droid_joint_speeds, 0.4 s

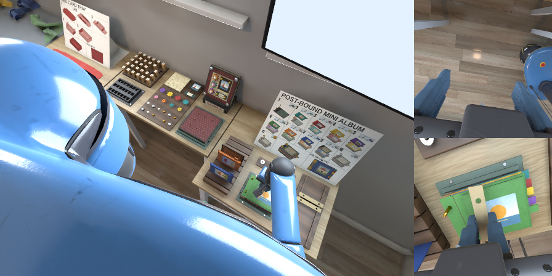R joints -27 1 93 0 -94 33, 402 -52 92, 0 0 -100, -11 -99 0, 17. L joints 70 27 76 0 -103 -70, 258 698 200, 0 0 -100, 0 -100 0, 94. Torso joints 831. Base. Camera 85 35 938, 40 25 -88, 54 -84 0

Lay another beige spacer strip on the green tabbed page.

[-0.12, -0.02, 0.03, 0.02, -0.01, -0.13, 1.00, 0.00, 0.00, 0.00, 0.00, 0.00, 0.00, 0.00, 0.000, 0.000, 0.000, 0.000]
